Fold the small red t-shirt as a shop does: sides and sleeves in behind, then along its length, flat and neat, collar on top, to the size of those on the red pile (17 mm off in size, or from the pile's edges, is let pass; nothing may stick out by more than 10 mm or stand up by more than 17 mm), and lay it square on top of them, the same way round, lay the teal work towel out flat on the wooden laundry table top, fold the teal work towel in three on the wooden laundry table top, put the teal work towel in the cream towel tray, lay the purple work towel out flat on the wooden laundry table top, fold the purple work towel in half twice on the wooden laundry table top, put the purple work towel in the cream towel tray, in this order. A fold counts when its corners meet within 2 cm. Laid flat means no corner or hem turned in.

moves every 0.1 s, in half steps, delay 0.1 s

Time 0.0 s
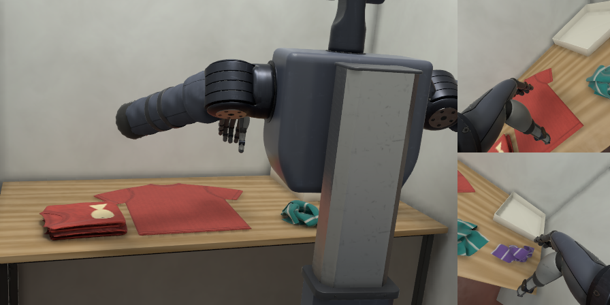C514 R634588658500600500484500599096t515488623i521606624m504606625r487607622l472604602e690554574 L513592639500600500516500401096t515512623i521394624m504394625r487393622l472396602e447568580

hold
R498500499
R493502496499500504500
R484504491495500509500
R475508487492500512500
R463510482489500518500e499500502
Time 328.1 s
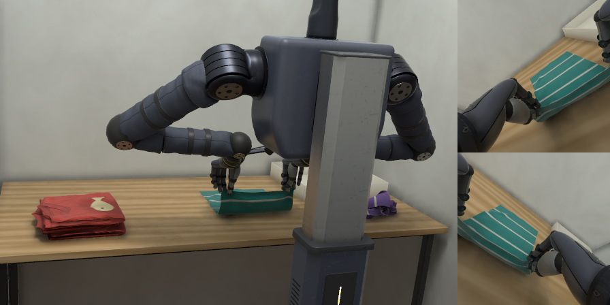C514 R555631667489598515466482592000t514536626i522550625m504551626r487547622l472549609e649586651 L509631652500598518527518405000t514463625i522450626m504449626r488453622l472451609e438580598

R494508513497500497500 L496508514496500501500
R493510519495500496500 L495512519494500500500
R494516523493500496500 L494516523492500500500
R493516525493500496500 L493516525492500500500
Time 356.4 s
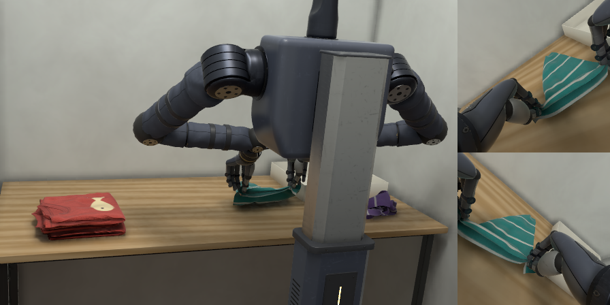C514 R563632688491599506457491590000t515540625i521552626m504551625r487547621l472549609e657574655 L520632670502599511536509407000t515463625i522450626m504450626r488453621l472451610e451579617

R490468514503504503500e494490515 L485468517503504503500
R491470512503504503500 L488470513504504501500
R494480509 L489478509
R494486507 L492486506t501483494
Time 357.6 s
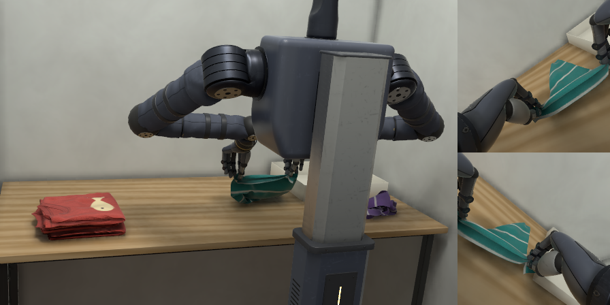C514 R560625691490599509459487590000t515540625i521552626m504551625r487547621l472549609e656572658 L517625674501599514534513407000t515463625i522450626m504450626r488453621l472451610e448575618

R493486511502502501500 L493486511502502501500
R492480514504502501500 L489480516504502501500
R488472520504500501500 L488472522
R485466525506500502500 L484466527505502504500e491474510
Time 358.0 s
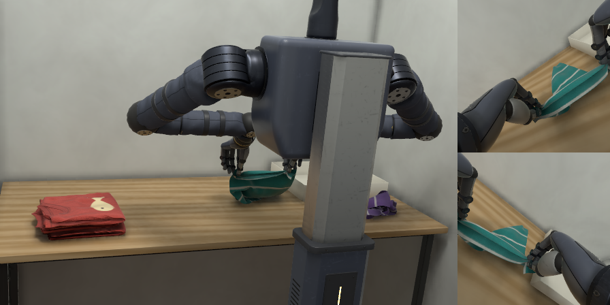C514 R559622694489599511460486591000t515540625i521552626m504551625r487547621l472549609e655572659 L516622676500599516533514407000t515463625i522450626m504450626r488453621l472451610e447574618

R482460528506502502500 L481460532505502504500
R481458530505502504500 L480458534506502502500
R481456532507502504500 L480456534508502502500
R481456532508502502500 L480456534508502502500
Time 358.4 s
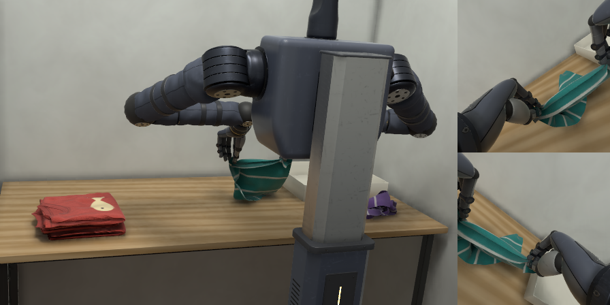C514 R555613700487598515461481590000t515540625i521552626m504551625r487547621l472549609e652570662 L512613684499598520532519407000t515463625i522450626m504450626r488453621l472451610e445568620

R481456532508502502500 L480456534508500502500
R481456532505502504500 L480456536508500502500e492468508
R480456534505502504500 L482458537506502502500e492468508
R481456532508502502500 L482456537506502502500
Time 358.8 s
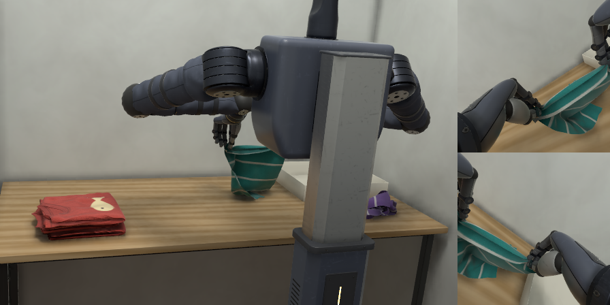C514 R550602709485597521463475590000t515540625i521552626m504551625r487547621l472549609e647568667 L507602693497597525531525408000t515463625i522450626m504450626r488453621l472451610e443561621

R481458532508502502500e480484519 L480456534508502502500
R481456532508502502500 L480456534508502502500
R481456532506502502500 L482456535506502502500
R483456533505500504500 L480458536506500502500
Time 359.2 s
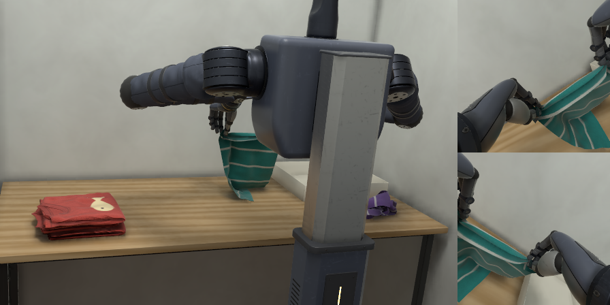C514 R546594715485596525465471589000t515540625i521552626m504551625r487547621l472549609e643566670 L503594699497595530529529409000t515463625i522450626m504450626r488453621l472451610e442557622

R482456535505500504500 L480456536506500502500
R482458535506502502500 L482456537506502502500
R480456534508502502500 L482456535508502502500
R481456532507502504500 L480458534508502502500e496472505
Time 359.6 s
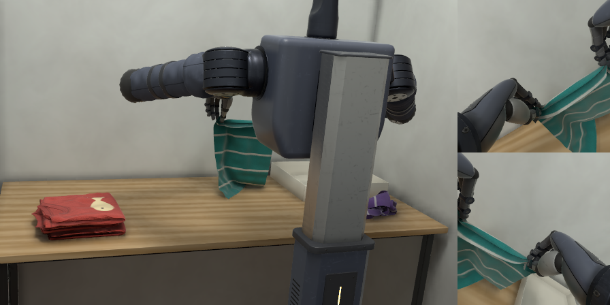C514 R542585723483594529466467588000t515540625i521552626m504551625r487547621l472549609e639563674 L499585708496594533528533410000t515463625i522450626m504450626r488453621l472451610e441553623

R483458533505502504500 L480456536506502502500e496472505
R483458533506502502500 L480456536506500502500e500478506
R483460531506500502500 L483460533506500502500
R484464529506500502500 L484464529505502504500
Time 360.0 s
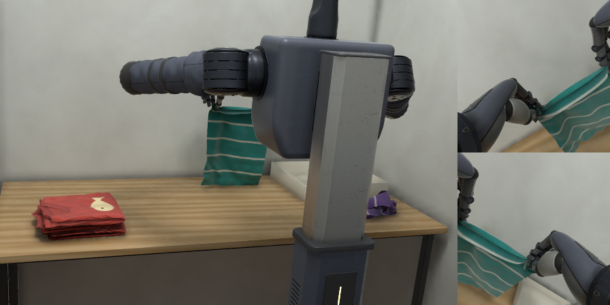C514 R538575731482592534468462587000t515540625i521552626m504551625r487547621l472549609e632559678 L494575716494592538527538411000t515463625i522450626m504450626r488453621l472451610e441547624

R487470524506502502500 L487470524506502502500
R491476518 L490476520
R495484511 L494484513502500501500
R496490507502500501500e499490504 L496490507
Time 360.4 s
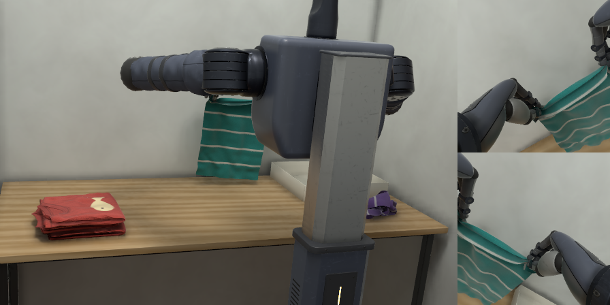C514 R536569735482591536469460586000t515540625i521552626m504551625r487547621l472549609e629557679 L492569721494591540525540412000t515463625i522450626m504450626r488453621l472451610e441545625

L499496502502500501500
R500498500 L500498500
hold
hold
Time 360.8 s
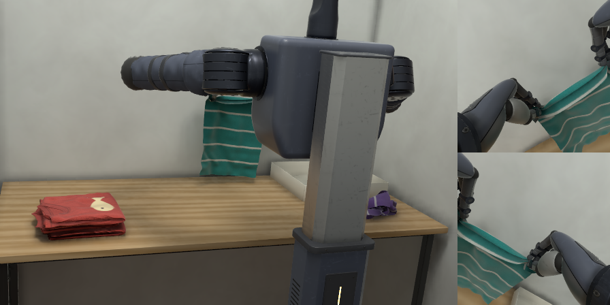C514 R536569736481591537469459586000t515540625i521552626m504551625r487547621l472549609e629556680 L492569721494591541525541412000t515463625i522450626m504450626r488453621l472451610e441545625

hold
hold
hold
hold
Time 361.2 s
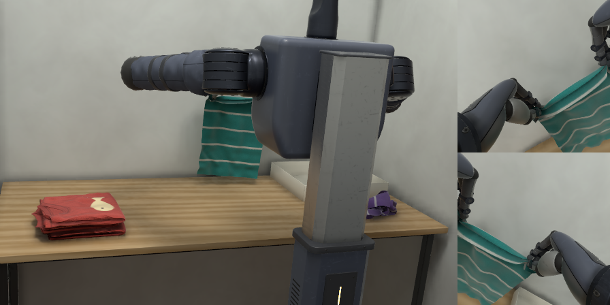C514 R536569736481591537469459586000t515540625i521552626m504551625r487547621l472549609e629556680 L492569721494591541525541412000t515463625i522450626m504450626r488453621l472451610e441545625

hold
hold
hold
hold
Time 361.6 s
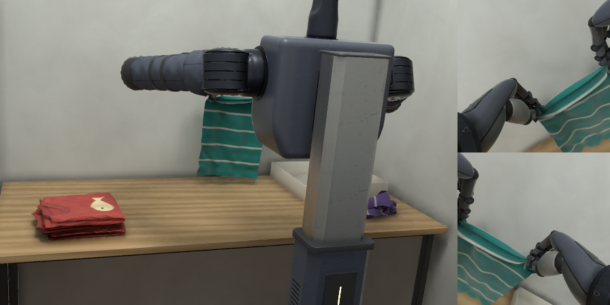C514 R536569736481591537469459586000t515540625i521552626m504551625r487547621l472549609e629556680 L492569721494591541525541412000t515463625i522450626m504450626r488453621l472451610e441545625

hold
hold
hold
hold
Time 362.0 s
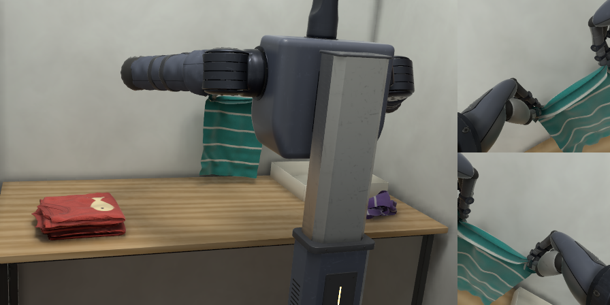C514 R536569736481591537469459586000t515540625i521552626m504551625r487547621l472549609e629556680 L492569721494591541525541412000t515463625i522450626m504450626r488453621l472451610e441545625

hold
hold
hold
hold
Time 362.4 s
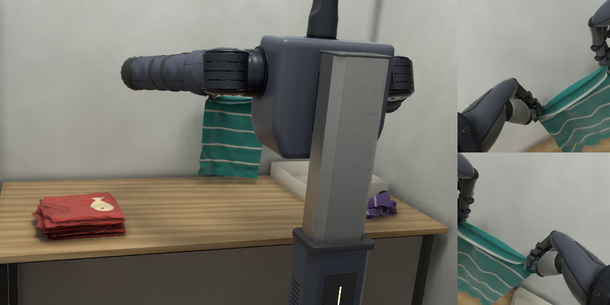C514 R536569736481591537469459586000t515540625i521552626m504551625r487547621l472549609e629556680 L492569721494591541525541412000t515463625i522450626m504450626r488453621l472451610e441545625

hold
hold
hold
hold
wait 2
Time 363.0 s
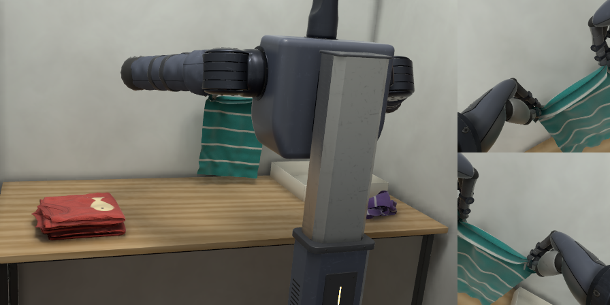C514 R536569736481591537469459586000t515540625i521552626m504551625r487547621l472549609e629556680 L492569721494591541525541412000t515463625i522450626m504450626r488453621l472451610e441545625

hold
hold
hold
hold
R500504500 L500502500
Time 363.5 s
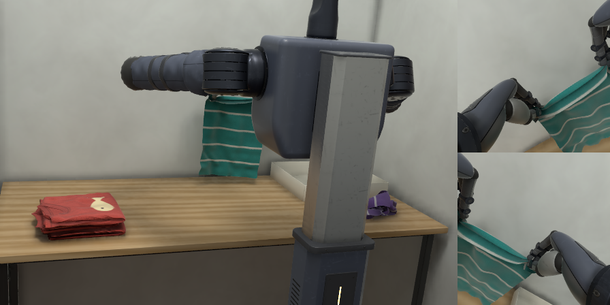C514 R536569736481591537469459586000t515540625i521552626m504551625r487547621l472549609e629556680 L492569721494591541525541412000t515463625i522450626m504450626r488453621l472451610e441545625

R500508500 L500508500
R500516500 L500516500
R501522498 L501522498
R502530499 L501530498
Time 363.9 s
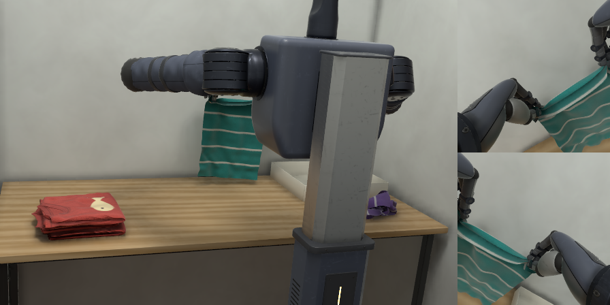C514 R535571736481591537469459586000t515540625i521552626m504551625r487547621l472549609e629557679 L492571721494591541525541413000t515463625i522450626m504450626r488453621l472451610e441546625

R501534496 L501536496
R502536494 L501538496e499512496
R503534488498500499500 L502538492
R510530472 L506532479498500499500
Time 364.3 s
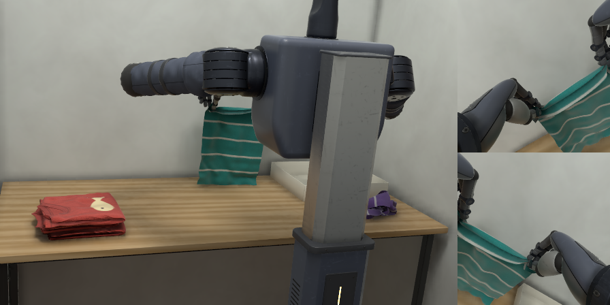C514 R536578735481591536469459586000t515540625i521552626m504551625r487547621l472549609e630561678 L492579721494591541525541413000t515463625i522450626m504450626r488453621l472451610e441549624

R516526457496500499500 L512528462496500499500
R518526449494500498500 L516526450494500498500
R517528446e524508488 L517526446494500498500
R515532452496500499500 L516530450494500498500
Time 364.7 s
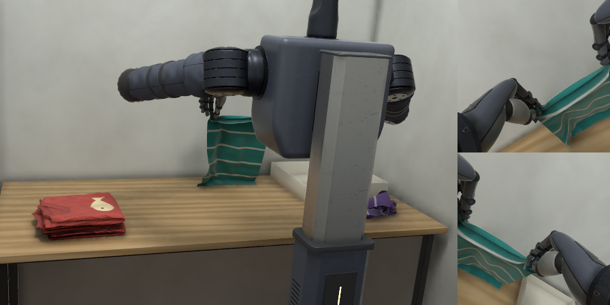C514 R539585725482592534468462587000t515540625i521552626m504551625r487547621l472549609e634564675 L495585712495592538526538411000t515463625i522450626m504450626r488453621l472451610e440553622

R513536458494500498500 L514534456
R513540460495500496500 L513538460494500498500e495514488
R512542462495500496500 L514542462494500498500e496514491
R512542462494500498500 L512542462494500498500
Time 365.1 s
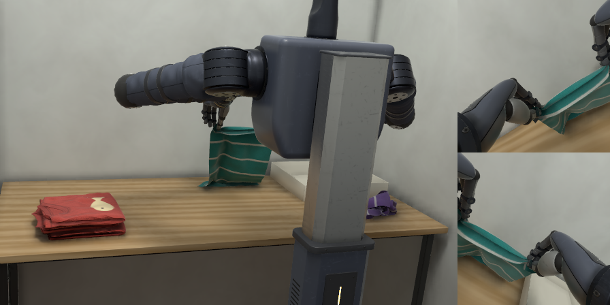C514 R542594715484594530468466588000t515540625i521552626m504551625r487547621l472549609e639568671 L498594702496594535526535410000t515463625i522450626m504450626r488453621l472451610e438557618

R512542462494500498500 L513542460494500498500
R512542462494500498500 L512540462494500498500
R512542462494500498500 L512542462494500498500
R512542462495500496500 L512542464494500498500
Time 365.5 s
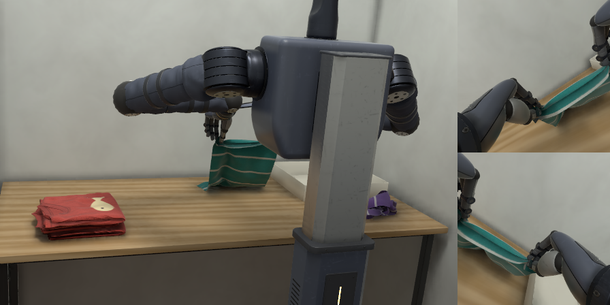C514 R545603706484595526468470590000t515540625i521552626m504551625r487547621l472549609e642572668 L501603693497595531527531409000t515463625i522450626m504450626r488453621l472451610e438562615

R512542464495500496500 L512542464494500498500e501516490
R512542464492500498500 L512542464494500498500
R512542464494500498500 L512542464494500498500
R512542462494500498500e510510486 L512544462492500498500
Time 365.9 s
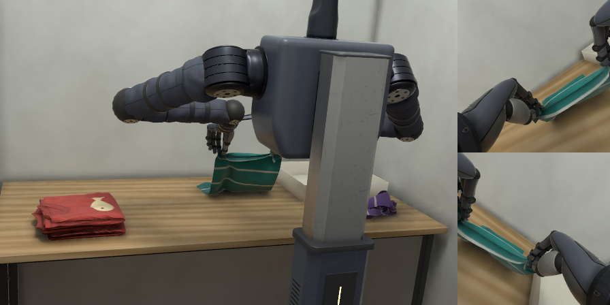C514 R547611700486596523467474591000t515540625i521552626m504551625r487547621l472549609e643575665 L503611686498596527527527408000t515463625i522450626m504450626r488453621l472451610e438565614

R512542462494500498500 L512542462492500498500
R512542462493500496500 L512540462492500498500
R512544462493500496500 L512540462494500498500
R512542462494500498500 L512542464494500498500e505518491
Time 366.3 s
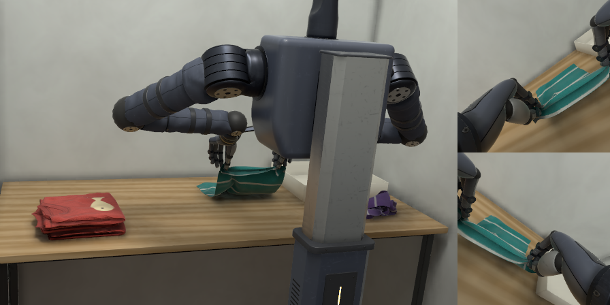C514 R550622690488598518467479592000t515540625i521552626m504551625r487547621l472549609e646579661 L507621677499598522527521406000t515463625i522450626m504450626r488453621l472451610e439572610

R512540462494500498500 L512542464492500498500
R512540462492500498500 L512540462492500498500
R512540462493500496500 L513540460492500498500
R513540460493500496500 L513540460492500498500
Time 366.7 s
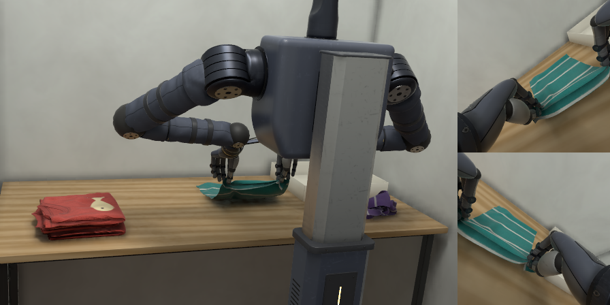C514 R553631682490599513466484593000t515540625i521552626m504551625r487547621l472549609e648582656 L509630668501599517528516405000t515463625i522450626m504450626r488453621l472451610e440576607

R513538460492500498500e508508488 L512538462492500498500
R512536462490500497500 L512536464490500497500
R511532466490500497500 L513532466490500497500e505510495
R510528470493500496500 L510528470492500498500
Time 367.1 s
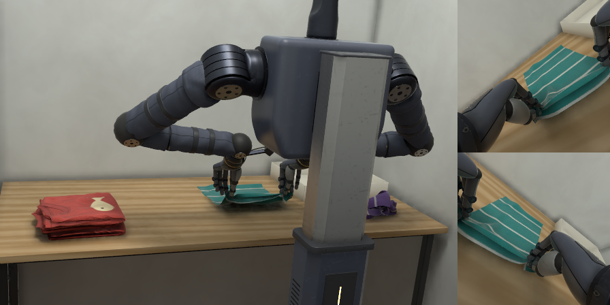C514 R556638673492599506466491594000t515540625i521552626m504551625r487547621l472549609e649584654 L512638660503599510528509404000t515463625i522450626m504450626r488453621l472451610e442580605

R509522474493500496500 L507522475494500498500
R506518479 L506518479494500498500
R504514485496500499500 L504514485494500498500
R503508490496500499500 L503510490
